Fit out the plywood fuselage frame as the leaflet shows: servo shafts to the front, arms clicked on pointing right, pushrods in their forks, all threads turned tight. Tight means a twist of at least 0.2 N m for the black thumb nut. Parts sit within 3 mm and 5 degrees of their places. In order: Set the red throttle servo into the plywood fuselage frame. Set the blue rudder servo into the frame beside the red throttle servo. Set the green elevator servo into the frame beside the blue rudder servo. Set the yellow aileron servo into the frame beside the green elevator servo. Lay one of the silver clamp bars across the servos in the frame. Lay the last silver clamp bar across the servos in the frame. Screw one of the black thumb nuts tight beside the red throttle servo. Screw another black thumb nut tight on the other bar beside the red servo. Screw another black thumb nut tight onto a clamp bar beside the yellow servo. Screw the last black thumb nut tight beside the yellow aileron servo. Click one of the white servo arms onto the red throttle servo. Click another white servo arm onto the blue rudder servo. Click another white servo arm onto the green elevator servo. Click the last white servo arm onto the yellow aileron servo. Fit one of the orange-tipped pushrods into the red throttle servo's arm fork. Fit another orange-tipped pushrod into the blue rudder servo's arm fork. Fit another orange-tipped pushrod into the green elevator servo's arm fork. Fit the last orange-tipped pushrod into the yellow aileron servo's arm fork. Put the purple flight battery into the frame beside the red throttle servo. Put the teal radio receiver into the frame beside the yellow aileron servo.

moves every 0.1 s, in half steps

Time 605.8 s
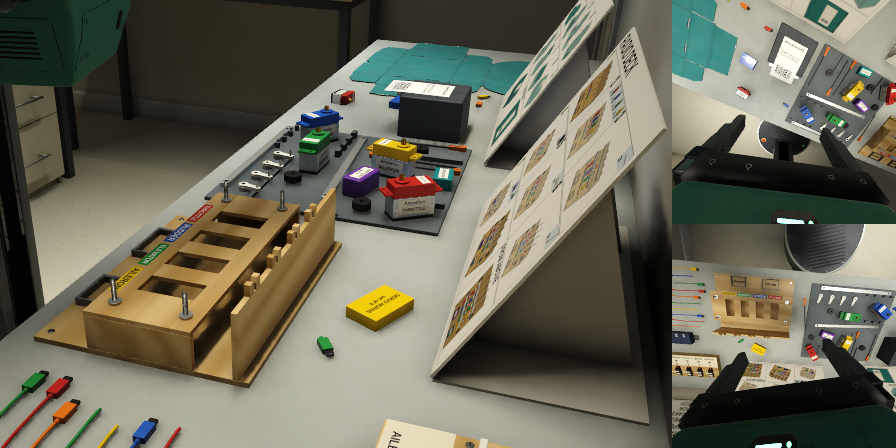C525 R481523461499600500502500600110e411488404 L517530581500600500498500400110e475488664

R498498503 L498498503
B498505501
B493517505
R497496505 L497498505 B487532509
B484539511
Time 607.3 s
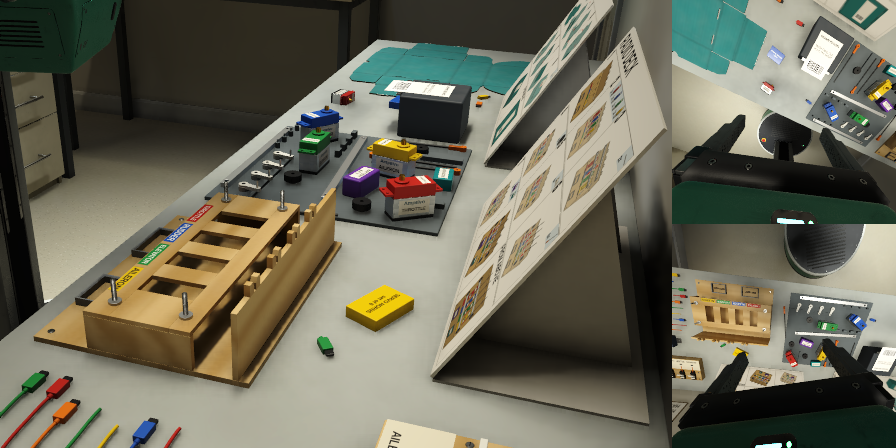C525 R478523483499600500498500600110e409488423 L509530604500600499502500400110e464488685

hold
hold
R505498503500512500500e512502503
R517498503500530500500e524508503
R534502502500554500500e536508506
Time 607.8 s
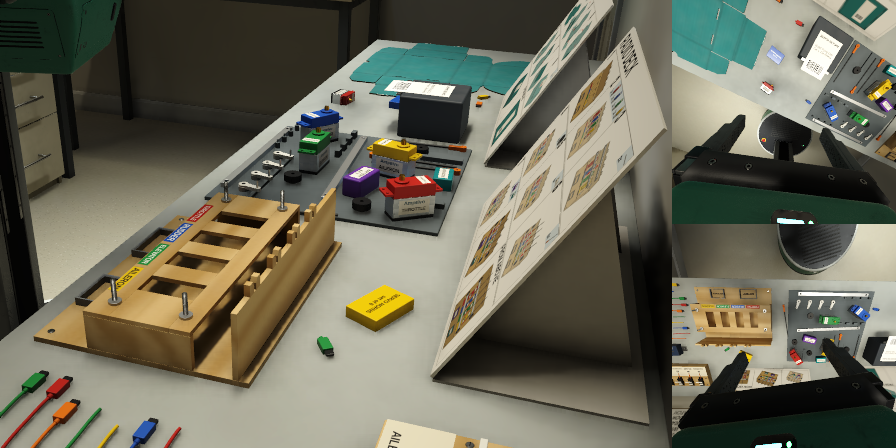C525 R480523482499600501513499599110e411489423 L509530603500600500502500400110e465488685

R548506502500576500500
R559512504500594500500
R566516503501604498460
R568522504501608498460
R569526503501608498460
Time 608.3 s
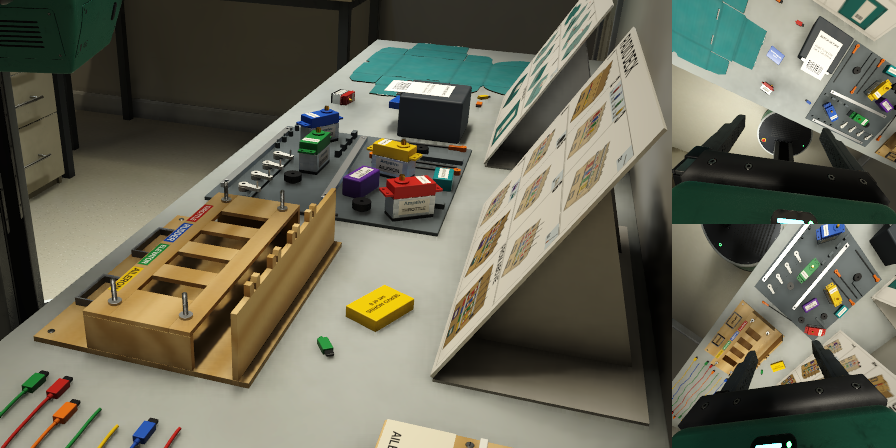C525 R497528483499600501585500552069e421485428 L509530603500600500502500400110e465488685

R569534503500610500464e552500523
R567542502500608500500e555508522
R568552500500608500500e556516520
R568560500499608497500e556522520
R567578502499608497500e558530520
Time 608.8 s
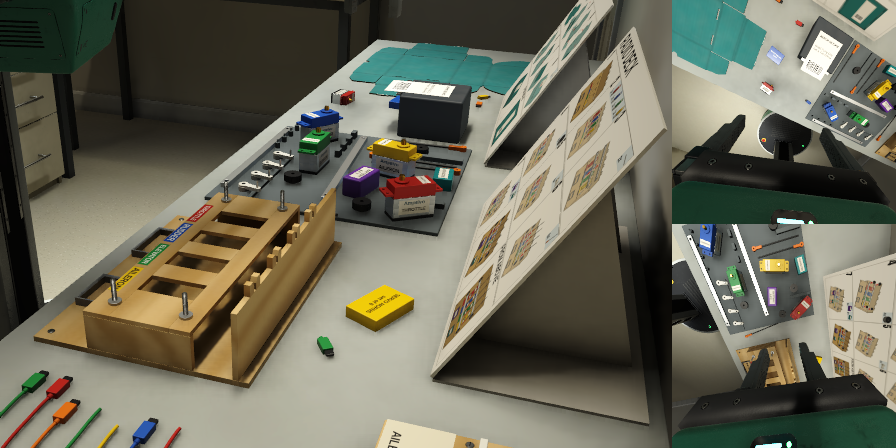C525 R516542482500600501591500458044e435487434 L510530603500600500502500400110e465488685

R564594502500602500500e560538521
R556608501500590500500e556534523
R547616501500576500500e548536521
R534618502499558497500e543556510
R523618500499540497500
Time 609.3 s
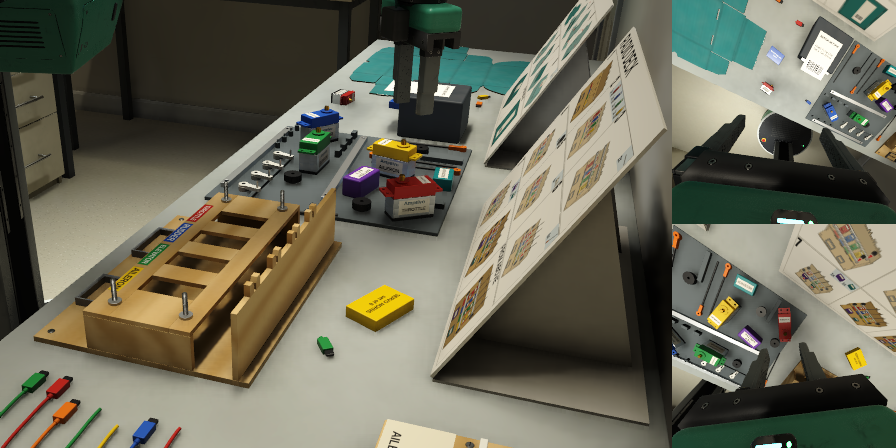C525 R529572483499600500542500409044e448498438 L510530604500600500502500400110e464488685

R512604500501524498500
R506584501500514500500
R501556503
R499534502
R497514501
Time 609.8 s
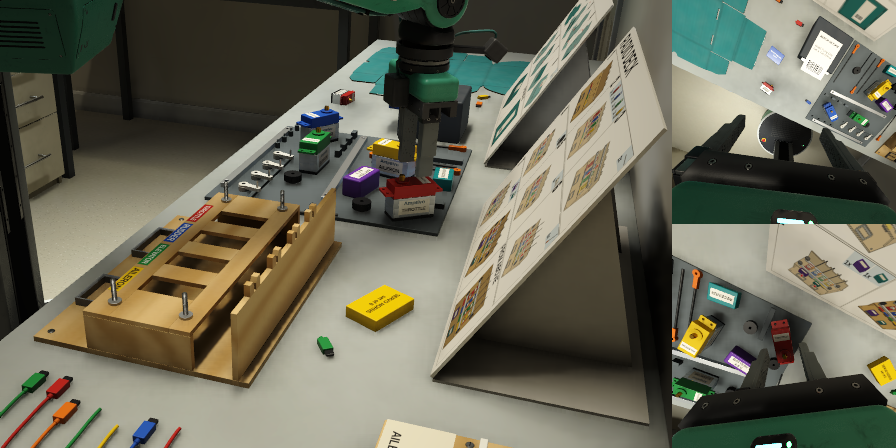C525 R530589482499600500534500406044e452506439 L509530603500600500502500400110e464488685

hold
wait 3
R498496503
R496494502
R496494502
hold
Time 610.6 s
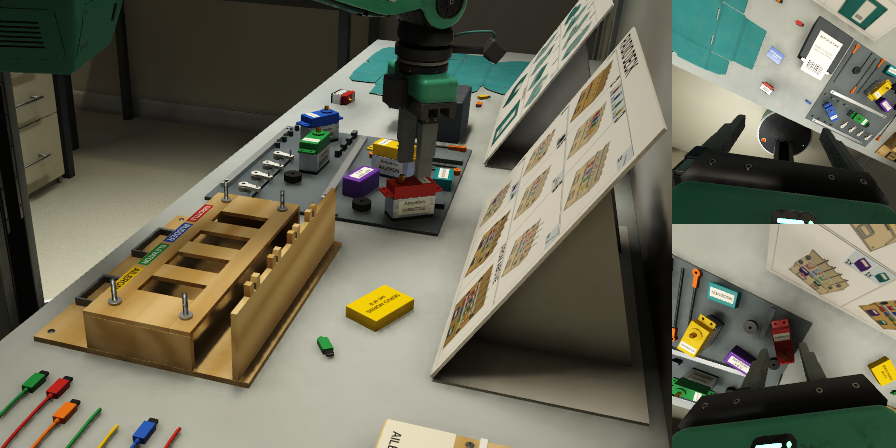C525 R530589482499600500534500406044e452507439 L509530603500600500502500400110e464488685

hold
R496506502
R495514504500502500500
R496520502
R497522501
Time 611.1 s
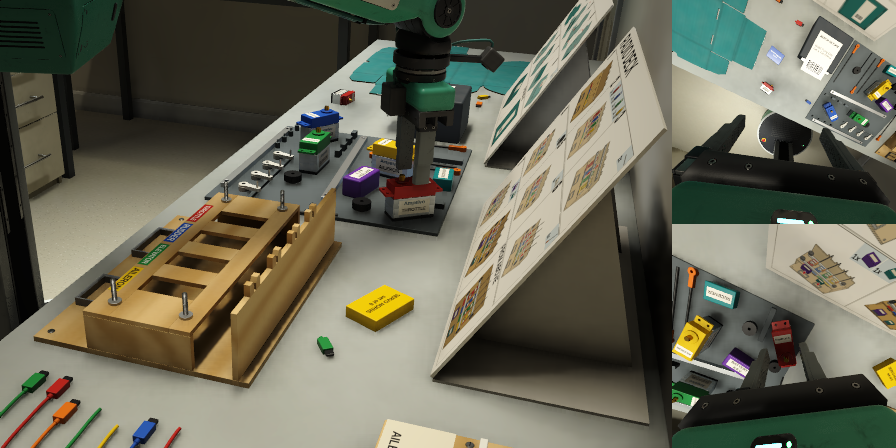C525 R530592483499600500533501406044e453508439 L509530603500600500502500400110e464488685

R497520501
R497514501
R499508502
R499504502
R497502501
